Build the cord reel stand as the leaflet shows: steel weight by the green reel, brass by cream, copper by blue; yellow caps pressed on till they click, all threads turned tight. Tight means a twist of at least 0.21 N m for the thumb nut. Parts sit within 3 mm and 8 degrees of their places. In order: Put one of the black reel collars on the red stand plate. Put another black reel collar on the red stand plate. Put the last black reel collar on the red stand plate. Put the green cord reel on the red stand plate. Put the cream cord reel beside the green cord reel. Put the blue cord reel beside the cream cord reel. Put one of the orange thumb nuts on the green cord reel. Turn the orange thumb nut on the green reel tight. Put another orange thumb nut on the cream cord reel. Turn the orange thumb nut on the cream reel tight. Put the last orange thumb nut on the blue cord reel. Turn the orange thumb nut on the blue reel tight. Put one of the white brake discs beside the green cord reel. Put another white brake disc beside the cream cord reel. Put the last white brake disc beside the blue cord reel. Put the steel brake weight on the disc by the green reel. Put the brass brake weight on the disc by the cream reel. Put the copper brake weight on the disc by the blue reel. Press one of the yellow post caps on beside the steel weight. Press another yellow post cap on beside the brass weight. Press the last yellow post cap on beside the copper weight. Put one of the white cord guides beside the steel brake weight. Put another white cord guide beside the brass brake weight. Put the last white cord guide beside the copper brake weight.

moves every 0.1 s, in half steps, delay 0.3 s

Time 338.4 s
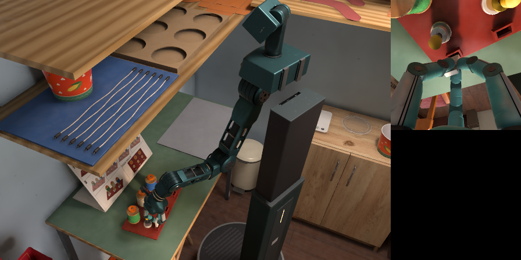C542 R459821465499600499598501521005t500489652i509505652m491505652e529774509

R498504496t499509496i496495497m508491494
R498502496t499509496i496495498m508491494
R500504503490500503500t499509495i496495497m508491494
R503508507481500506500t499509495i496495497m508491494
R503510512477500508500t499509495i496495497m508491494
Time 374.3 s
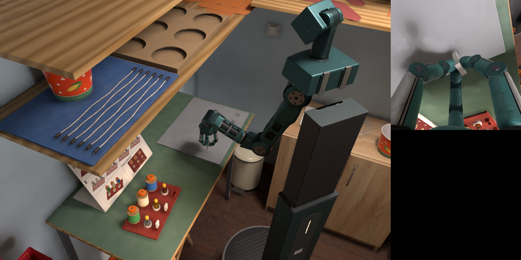C542 R513819579499600501513501401004t500492650i513508652m494504650e575777537

R444498403500498500500
R446498404
R445498406498498499500
R443498405497498500500
R443498405
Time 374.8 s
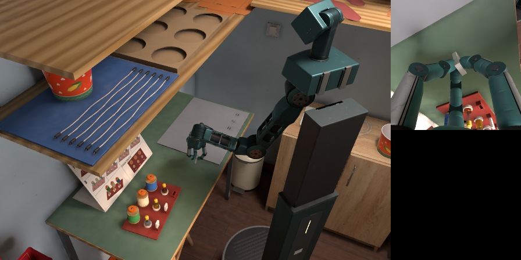C542 R498818553500600501516501401004t500492650i513508652m494504650e567775530

R446498404499498502500
R446500404500496500500
R448502408
R454504420
R462506436
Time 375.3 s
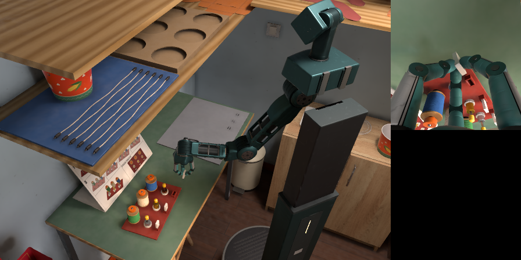C542 R483818528500600501517501402004t500492650i513508652m494504650e553768521

R476508458499498502500
R486508478
R496506492
hold
hold
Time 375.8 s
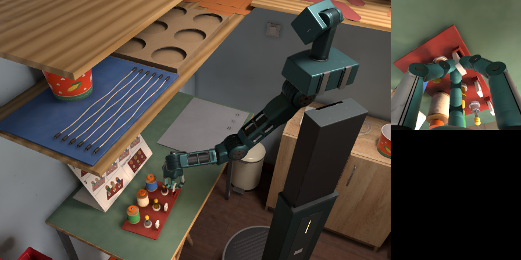C542 R473820511500600501519501402004t500492650i513508652m494504650e540756511

R500500500
hold
R500498500
Re500514500
Re502528501
Re502536501
Re499536502
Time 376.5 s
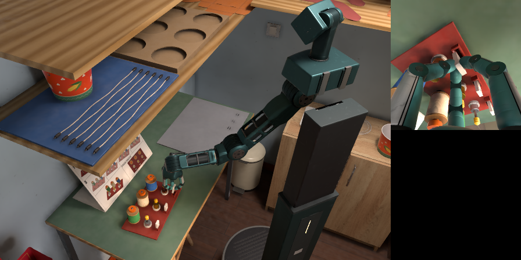C542 R473820510499600501519501402004t500492650i513508652m494504650e540755510

Re497534500
Re497532500
R500500500e497524500
Re497516500
hold
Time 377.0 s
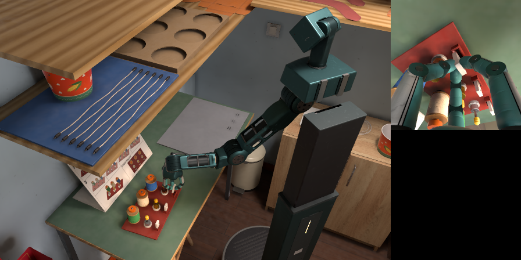C542 R473820510499600501519501402004t500492650i513508652m494504650e540764510

R500500500
hold
hold
R499504502492502494500
R498506503484504488500
